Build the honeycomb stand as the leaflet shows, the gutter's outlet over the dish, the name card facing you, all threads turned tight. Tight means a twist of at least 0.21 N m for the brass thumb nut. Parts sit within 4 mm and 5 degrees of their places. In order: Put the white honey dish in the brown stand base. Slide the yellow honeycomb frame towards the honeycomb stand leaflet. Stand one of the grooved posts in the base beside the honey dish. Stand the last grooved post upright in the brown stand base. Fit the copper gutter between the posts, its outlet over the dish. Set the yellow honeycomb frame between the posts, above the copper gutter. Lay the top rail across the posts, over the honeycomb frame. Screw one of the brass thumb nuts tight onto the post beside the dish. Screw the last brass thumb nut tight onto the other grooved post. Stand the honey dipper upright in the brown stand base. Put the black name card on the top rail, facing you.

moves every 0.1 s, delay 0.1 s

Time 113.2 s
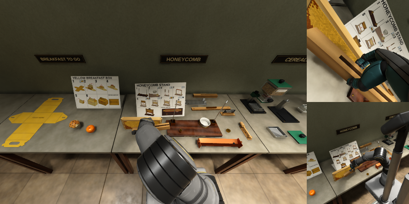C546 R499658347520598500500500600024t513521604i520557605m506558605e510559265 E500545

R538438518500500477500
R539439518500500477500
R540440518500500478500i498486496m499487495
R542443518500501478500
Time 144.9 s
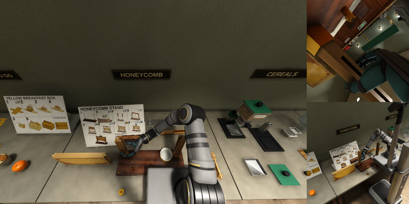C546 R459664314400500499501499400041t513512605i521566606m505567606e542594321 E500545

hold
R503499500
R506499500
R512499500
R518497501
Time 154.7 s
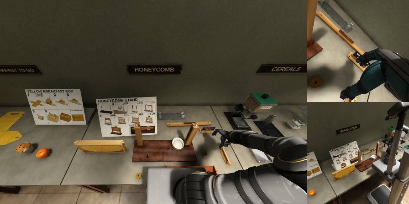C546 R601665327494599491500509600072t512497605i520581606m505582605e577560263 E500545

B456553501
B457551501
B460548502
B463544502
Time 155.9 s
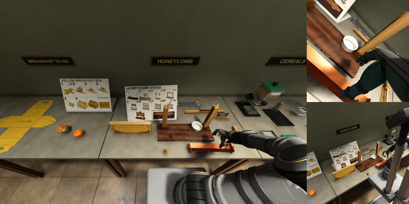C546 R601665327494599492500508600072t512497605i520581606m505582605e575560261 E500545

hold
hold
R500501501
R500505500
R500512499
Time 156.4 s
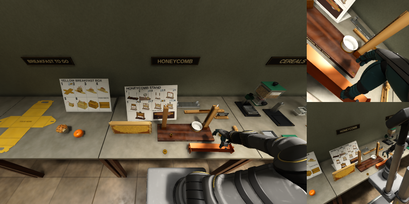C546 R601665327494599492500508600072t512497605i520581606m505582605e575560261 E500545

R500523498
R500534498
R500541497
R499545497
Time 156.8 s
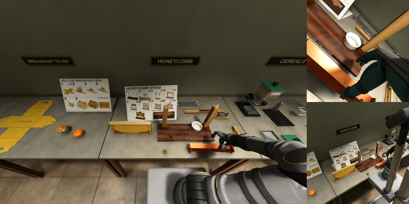C546 R601672327494599492500508600072t512497605i520581606m505582605e580563260 E500545

R499545497
R499543497
R499538497
R499533497t500503500i500499500m500497500
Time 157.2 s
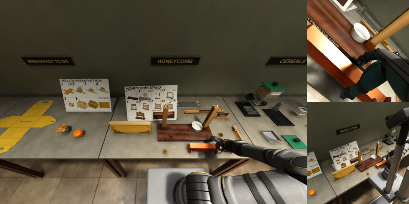C546 R601686325494599492500508600072t512497605i520581606m505582605e590573260 E500545

R499525498t500505500i500497500m500495500
R498517499
R499510500i500497500
Rt500502500i500501500
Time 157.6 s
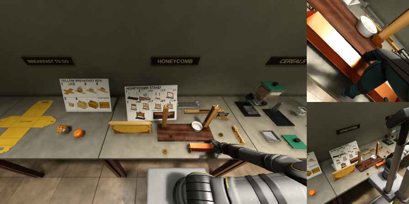C546 R601694325494599492500508600064t513501605i520578606m505577605e596580259 E500545

Rt500509500i500498500m500495500
Rt500503500i500497500m500497500
Rt500507500i500491500m500492500
Rt500509500i500490500m500489500
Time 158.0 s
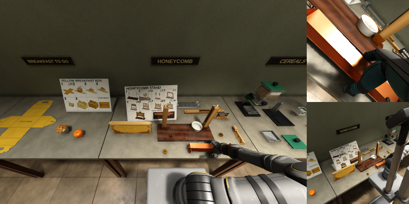C546 R601695325494599492500508600056t513507605i520576606m505574605e597582259 E500545

Rt500511500i500491500m500488500
Rt500510500i500504500m500488500
Rt500497500m500495500
Rm500495500
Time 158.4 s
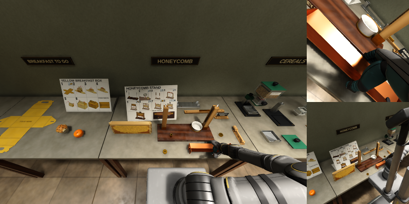C546 R601695325494599492500508600037t513515605i520571606m505560605e597582259 E500545

Rt501510498i500490499m500495498
Rt502528492i499482498m500489495
Rt504539485i499477496m499485493
Rt503532487
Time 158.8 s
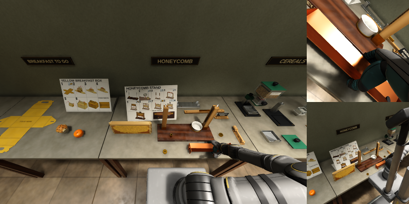C546 R601695325494599492500508600025t513522603i520566605m505553603e597582259 E500545

Rt503530488i499481496m499488496
Rt503528489i499483497
hold
Rt503530488i499485498m500490497
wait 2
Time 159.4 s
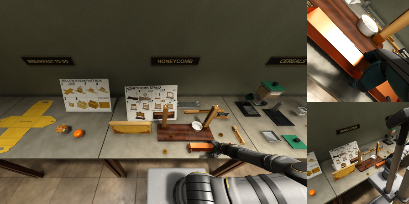C546 R601695325494599492500508600021t513523602i520563604m504550602e597582259 E500545

hold
hold
R499499500
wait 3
R500496501
R500492501
R500485501
R500479501
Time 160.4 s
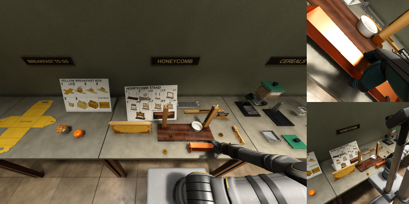C546 R601693325494599492500508600021t513523602i520563604m504550602e596581259 E500545

R500471503
R499464507
R500459516
R499457524
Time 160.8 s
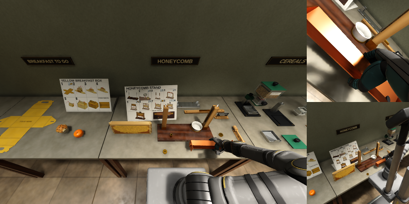C546 R601684326494599492500508600021t513523602i520563604m504550602e591574259 E500545

R497455532m500491497
R495453536
R491449533
R486446526
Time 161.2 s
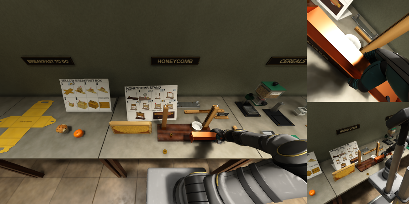C546 R600670335494599491500509600021t513523602i520563604m504550602e582565265 E500545

R480441515
R475438505
R472436498
R471435495500500500500
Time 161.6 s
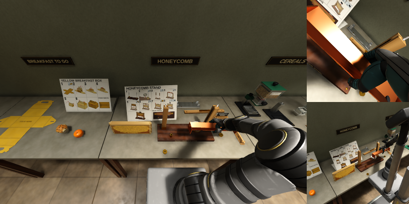C546 R594652340495600492500508600021t513523602i520563604m504550602e567557267 E500545

R470437497
R468441502500500500500
R467447513500501500500
R466454523
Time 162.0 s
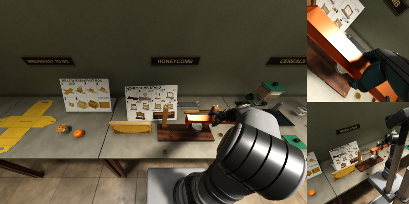C546 R585632339495600492500508600021t513523602i520563604m504550602e543551266 E500545

R465462536
R464469545500500500500t502531487m500491498
R465477550
R468484550
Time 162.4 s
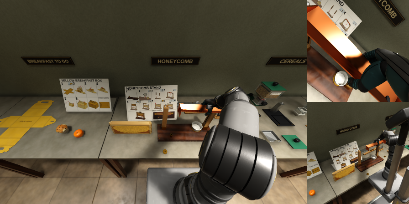C546 R574621350495600491501509600021t513523602i520563604m504551602e534552266 E500545

R473493544501501500500
R478502536
R484510526
R490517517
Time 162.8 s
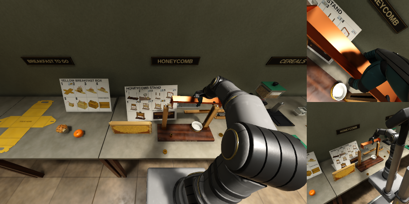C546 R565619363496600491502509600021t512523602i520563604m505552603e546552268 E500545

R495518509
R498516504
R500510501
hold
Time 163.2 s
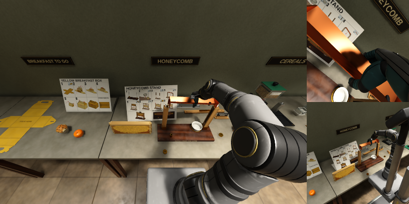C546 R563624366495600492502508600021t512523602i520563604m505552603e553553270 E500545

hold
hold
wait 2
R500502500500500499500
R500504500
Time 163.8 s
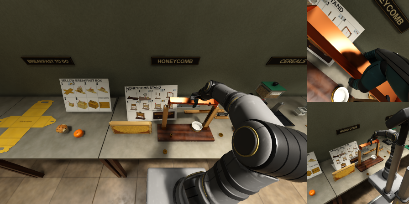C546 R563625366495600492502508600021t512523602i520563604m505552603e554553270 E500545

R500508500501501499500
R501510500501501499500
R501511500t504530488i498485498m500489496
R501509500500501499500
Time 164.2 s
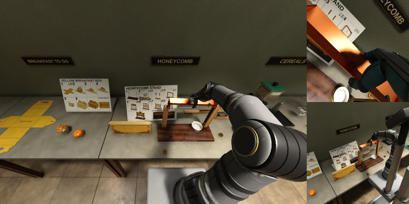C546 R563627366496600492502508600021t512523602i520563604m505552603e554553270 E500545

hold
hold
hold
hold
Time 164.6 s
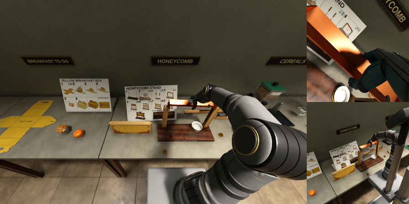C546 R563630366497600492503508600021t512523602i519563604m505551602e555553271 E500545

R501501501
R501503501
R501506501
R500508501
R500508501
